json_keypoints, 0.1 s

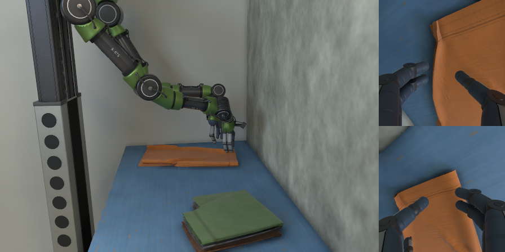R 642 89 891, 11 13 -99, -31 -94 -16, 42, tips 0 -30 145, 12 29 146, -12 29 146. L 582 234 892, 11 14 -98, -43 -88 -18, 42, tips 0 30 146, 12 -29 147, -12 -29 147. Base. Camera 528 -1546 1408, -5 97 -24, 100 4 -3
{"right": {"points": [629.3, 73.1, 1009.7, 651.8, 117.8, 896.4, 632.8, 59.8, 886.6], "thumb": [0.0, -29.8, 145.3], "index": [11.5, 29.0, 146.2], "middle": [-11.5, 29.2, 146.5]}, "left": {"points": [569.7, 216.7, 1009.8, 569.1, 206.8, 886.4, 595.7, 261.3, 897.2], "thumb": [0.0, 30.0, 145.6], "index": [11.5, -28.7, 146.8], "middle": [-11.5, -28.9, 146.6]}, "base": [0.0, 0.0, 0.000]}

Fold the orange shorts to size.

{"right": {"points": [634.4, 73.6, 1011.6, 652.0, 117.2, 896.9, 637.3, 57.8, 888.7], "thumb": [0.0, -30.3, 145.3], "index": [11.5, 28.5, 146.2], "middle": [-11.5, 29.3, 147.2]}, "left": {"points": [589.1, 221.0, 1011.4, 588.6, 203.5, 888.8, 609.1, 261.1, 896.0], "thumb": [0.0, 29.5, 145.7], "index": [11.5, -28.9, 146.8], "middle": [-11.5, -29.1, 146.6]}, "base": [0.1, 0.1, 0.000]}
